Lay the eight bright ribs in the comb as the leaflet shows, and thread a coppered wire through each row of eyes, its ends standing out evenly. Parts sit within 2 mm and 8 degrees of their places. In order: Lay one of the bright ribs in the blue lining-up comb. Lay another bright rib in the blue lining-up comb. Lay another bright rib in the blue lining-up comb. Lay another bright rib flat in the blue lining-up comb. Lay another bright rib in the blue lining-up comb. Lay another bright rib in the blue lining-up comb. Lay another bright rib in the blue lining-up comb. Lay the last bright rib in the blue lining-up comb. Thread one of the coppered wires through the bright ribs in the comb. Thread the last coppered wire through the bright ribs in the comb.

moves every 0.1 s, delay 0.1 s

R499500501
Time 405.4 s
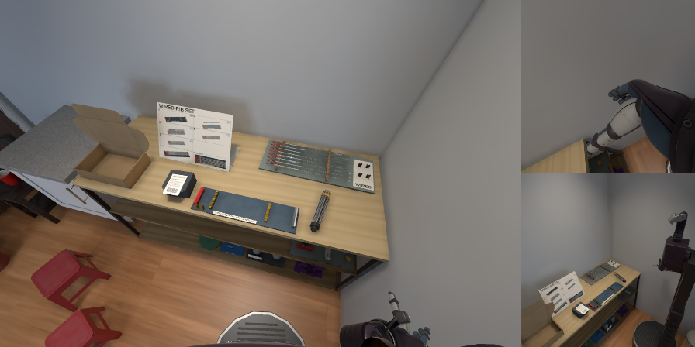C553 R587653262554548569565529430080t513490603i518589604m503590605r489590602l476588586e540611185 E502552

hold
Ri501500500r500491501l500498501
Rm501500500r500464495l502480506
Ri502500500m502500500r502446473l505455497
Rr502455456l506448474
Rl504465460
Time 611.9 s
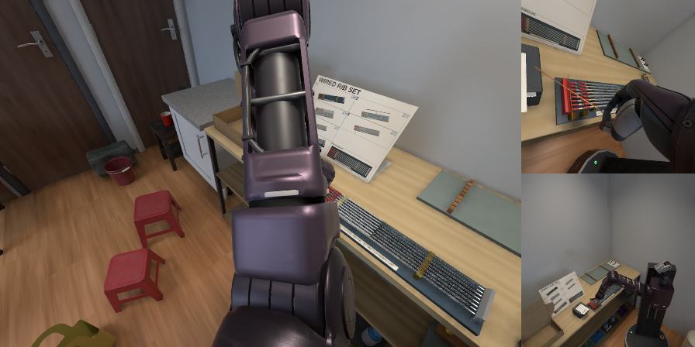C543 R542612359500600500600500494000t515533590i516542592m506537555r491535549l482534545e503510331 E428542

hold
hold
hold
hold
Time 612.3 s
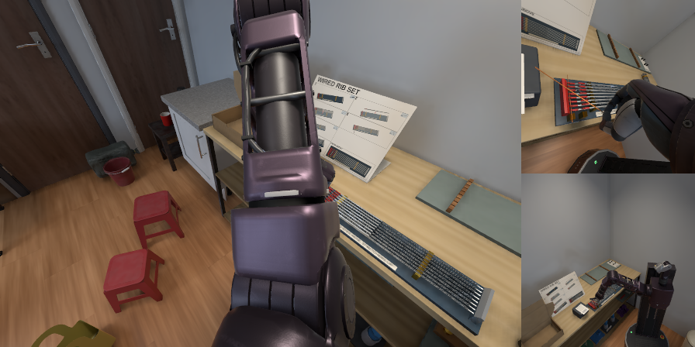C543 R542612359500600500600500494000t515533590i516542592m506537555r491535549l482534545e503510330 E428542

hold
R494500494501507500500
R489499488501514499500
R486499484501518499500
R486499484501519499500
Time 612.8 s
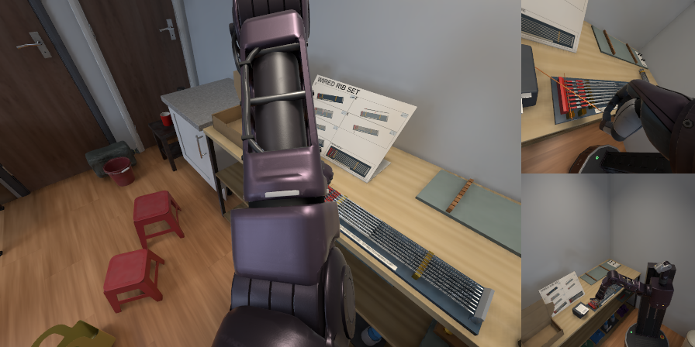C543 R539612356501600501598499482000t515533590i516542592m506537555r491535549l482534545e502509330 E428542

R486500484502520499500t500503498i501496497m500501500r500501499
R485500484502520499500
R485500484501519499500
R485501484501519500500
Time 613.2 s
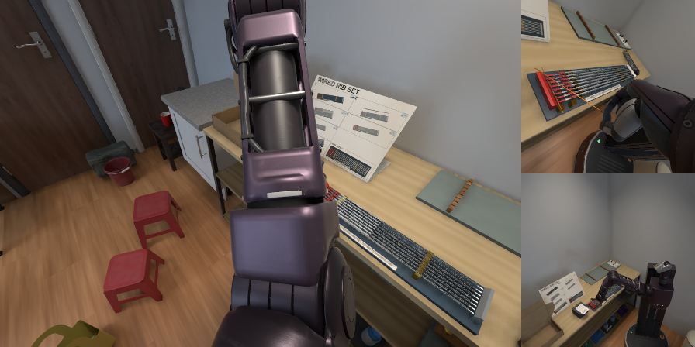C543 R533612350503600503590499456000t515533590i516542591m506537555r491535549l482534545e501509330 E428542

R486503485501519500500
R486505485501519500500
R486510485501519499500
R487516485502518499500
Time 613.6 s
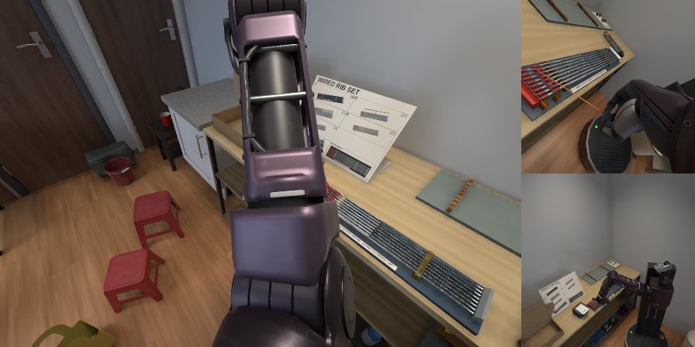C543 R528614345504600504575500434000t515533590i516542591m506538555r491535549l482534545e501510331 E428542

R490524488501515499500
R493530492501510500500
R496531496
R498528498500502501500
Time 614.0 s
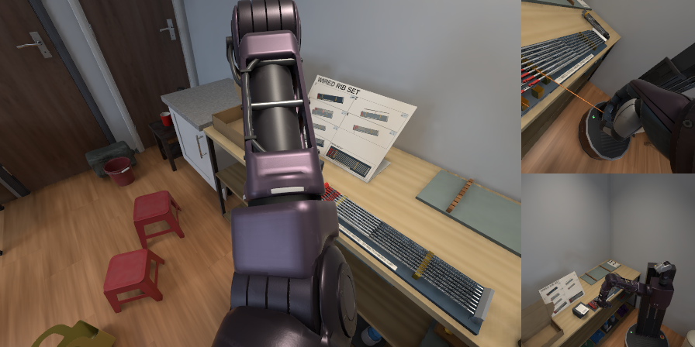C543 R524624341506600505562500421000t515533590i516542591m506538555r491535549l482534545e501519336 E428542

R499521498
R499514499
R500507499
hold
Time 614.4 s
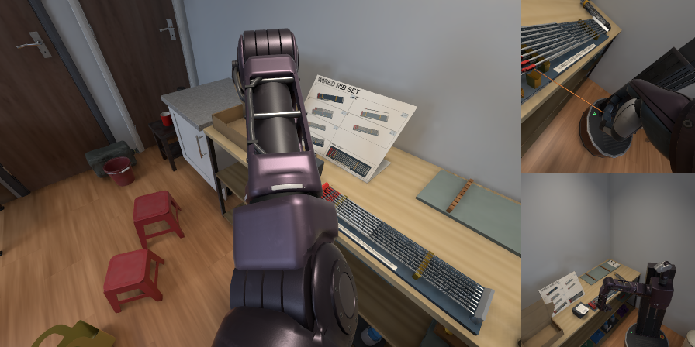C543 R524632340506600504561500421000t515533590i516542591m506538555r491535549l482534545e502525339 E428542

hold
hold
hold
R500503499501500500500
R500507499
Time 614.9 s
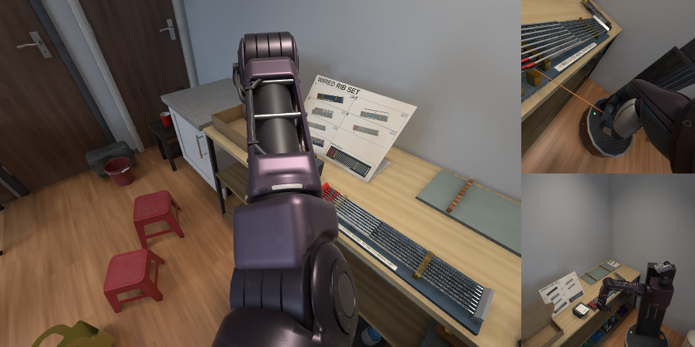C543 R524633341506600505561500421000t515533590i516542591m506538555r491535549l482534545e502525339 E428542

R500509499
R500508500500500499500
R501508499e496509503
R501507499501500500500
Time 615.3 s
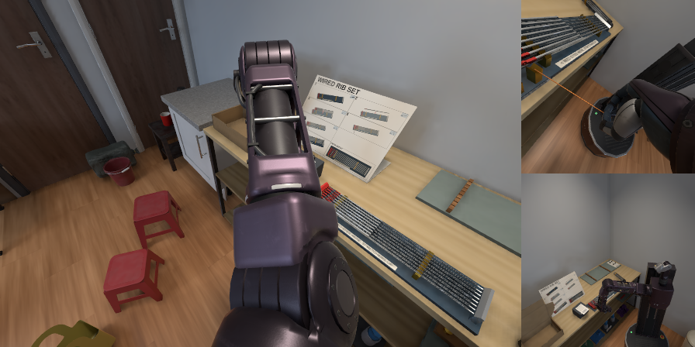C543 R524636341507600505561500421000t515533590i516542591m506538555r491535549l482534545e501529340 E428542

R500504499501500500500
hold
hold
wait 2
R502499501
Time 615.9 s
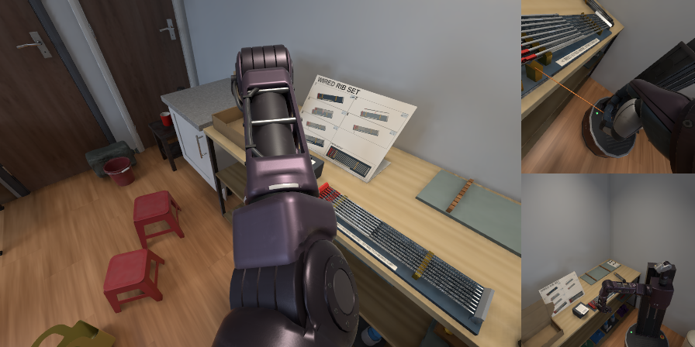C543 R524638341507600506561501421000t515533590i516542591m506538555r491535549l482534545e501530340 E428542

R505499503499500501500
R507500505
R507500505
R507499505
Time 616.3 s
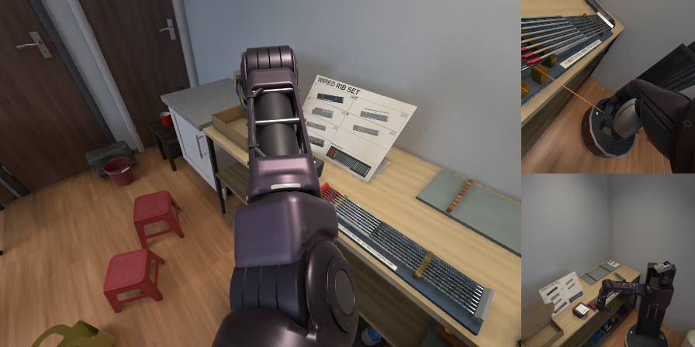C543 R527638342506600505561500421000t515533590i516542591m506538555r491535549l482534545e503530341 E428542

R507499506
R509500507
R510500508
R510500508
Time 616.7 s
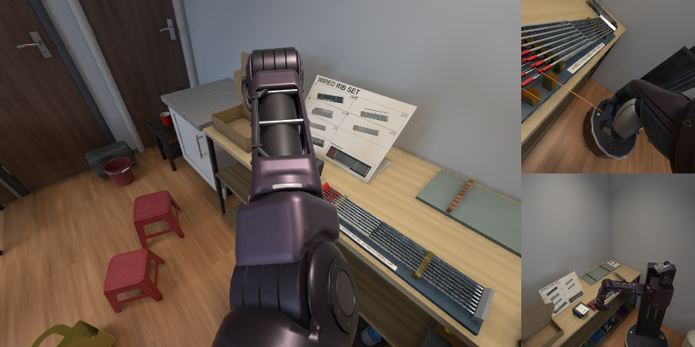C543 R530638345506600505561500421000t515533590i516542591m506538555r491535549l482534545e506531341 E428542

R510499508
R511499508
R510499508
R510500508
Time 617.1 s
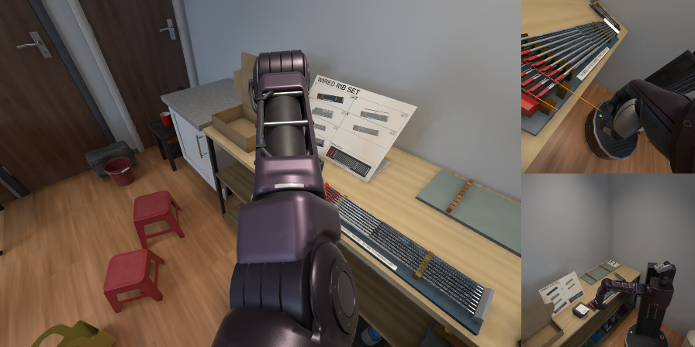C543 R535637349506600505561500421000t515533590i516542591m506538555r491535549l482534545e508532341 E428542

R508500507
hold
R501499501
R500499499
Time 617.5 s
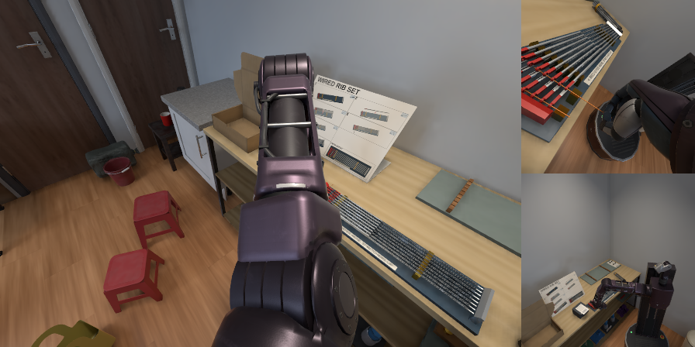C543 R537637351506600505561500421000t515533590i516542591m506538555r491535549l482534545e510533342 E428542

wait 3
Rt500502499i500498499
Rt499500500i500499500
Rt500498500i500502500
Rt500495500i500504500
Rt500491501i499511500m500500502r500500501l500500501
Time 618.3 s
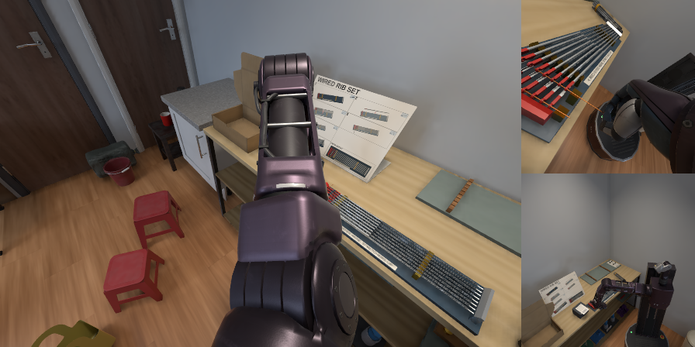C543 R537637351506600505561500421000t514531590i516543591m506538555r491535549l482534545e510533341 E428542

Rt500496500i499509500m500499504l500499503
Ri499506500m500500505r500497503
Rm500500504r500498503l501499503
Rm500500503r500499503l501499502
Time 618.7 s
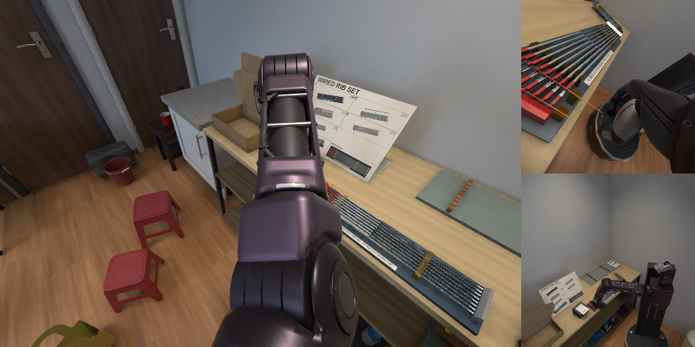C543 R537637351506600505561500421005t514527590i515552591m506537560r491533551l482533548e510533341 E428542

Rr500500502l501500501
R495500496m500499502r500500502l500500502
R488500490r500500502
R487501486
R493502485r500500501
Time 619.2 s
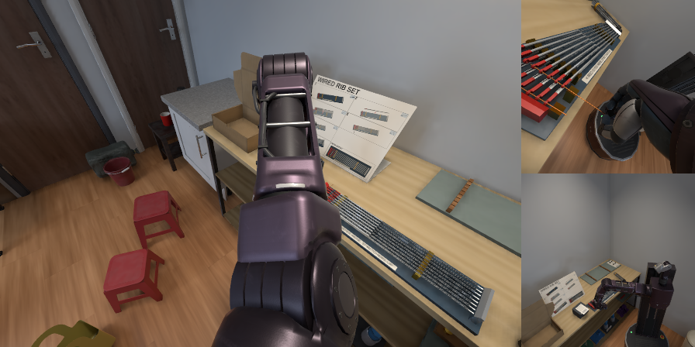C543 R534638349506600505561500421004t514527590i515552591m506536562r492533554l482533550e508532341 E428542

R501503489
R506503496r500500501
R507501503
R508500506
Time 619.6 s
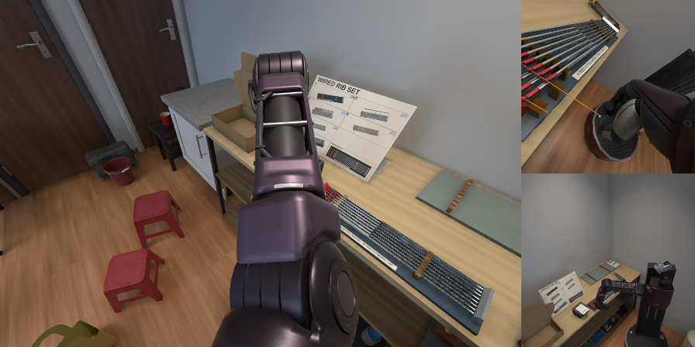C543 R535639346506600505561500421004t514527590i515552591m506536563r492533555l482533550e508533342 E428542

R509499507
R510499508
R511499509
R511500509
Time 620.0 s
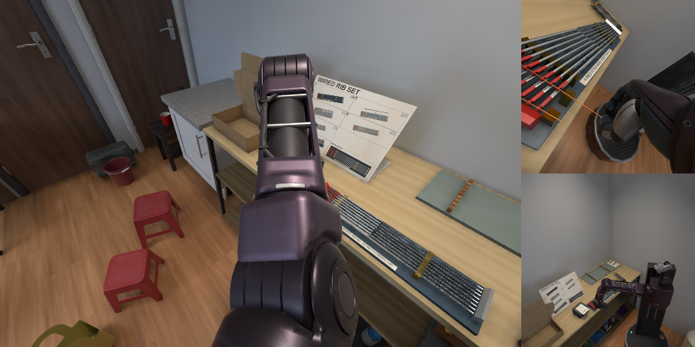C543 R539639349506600505561500421004t514527590i515552591m506536563r492533555l482533550e511534342 E428542

R511500509
R511499508
R511499508
R509499508
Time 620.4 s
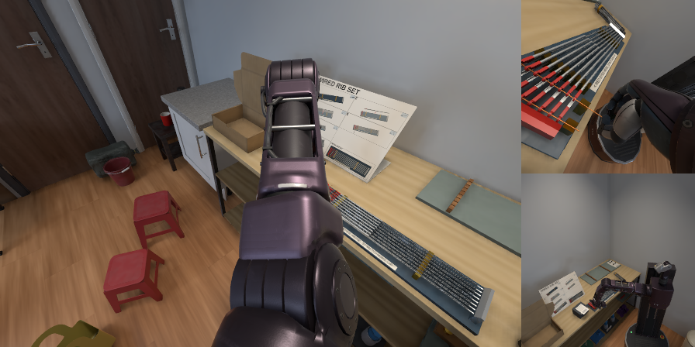C543 R543639353506600505561500421004t514527590i515552591m506536563r492533555l482533550e514535342 E428542

R506500505
R503499502
hold
hold
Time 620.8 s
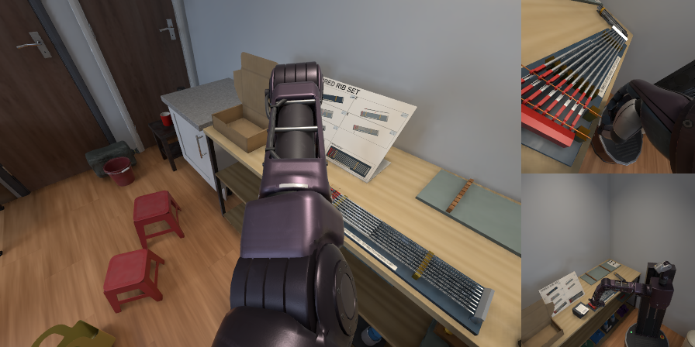C543 R546639355506600505561500421004t514527590i515552591m506536563r492533555l482533550e515536342 E428542

hold
hold
R500500500
hold
hold
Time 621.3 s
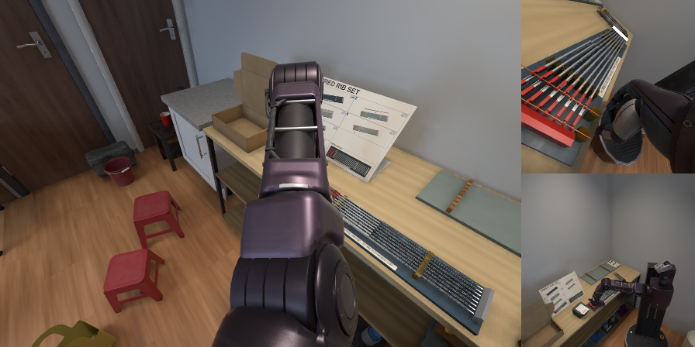C543 R546639355506600505561500421004t514527590i515552591m506536563r492533555l482533550e515536342 E428542

hold
hold
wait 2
R495498496t500494501i499506500
R491495492
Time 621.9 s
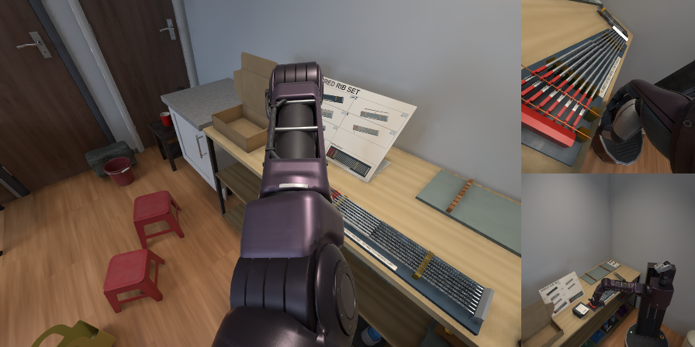C543 R545639355506600505561500421005t514526590i515553592m506536563r492533555l482533550e514536342 E428542

R492486492t500495500
R495475495501500499500
R498465498504500498500
R499459498507500497500
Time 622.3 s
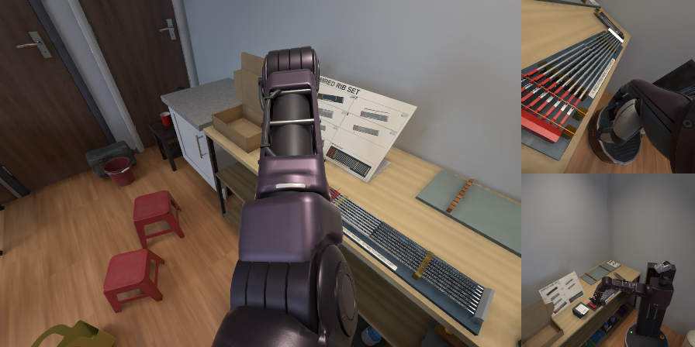C543 R543630353507600507561501421013t514522590i514558592m506536563r492533556l482533550e510527339 E428542

R499460498511500495500
R499465497514500494500
R499470497515500493500
R499472497514500494500
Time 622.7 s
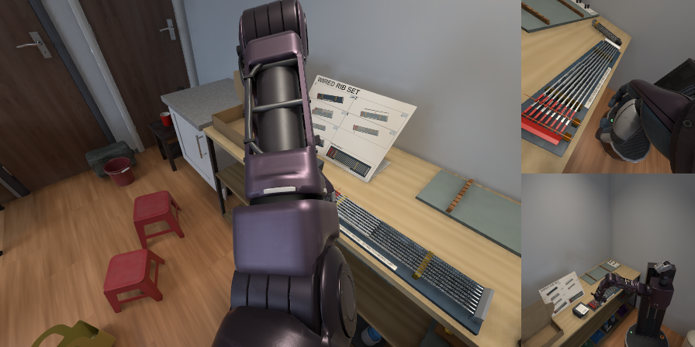C543 R543615353514596525562511422013t514522590i514558592m506536563r492533556l482533550e501513333 E428542

R498479498511500495500
R499485498508500497500
R500492499504500498500
hold
